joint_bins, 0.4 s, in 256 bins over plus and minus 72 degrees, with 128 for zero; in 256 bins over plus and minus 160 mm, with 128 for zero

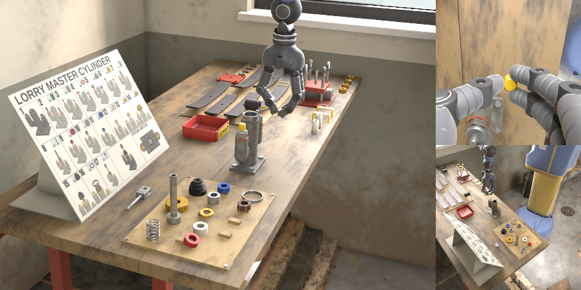R joints 114 47 -120 122 -73 7 2, 640 -275 119, -1 -2 -100, -93 36 0, 5, tips 0 -16 177, 15 11 178, -15 12 178. Torso joints 683. Base. Camera 775 1106 629, 2 -91 -41, -100 -3 2

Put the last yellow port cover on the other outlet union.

130 118 132 117 127 136 128 0 128 128 128 128 128 128 128 128 128 128 128 128 128
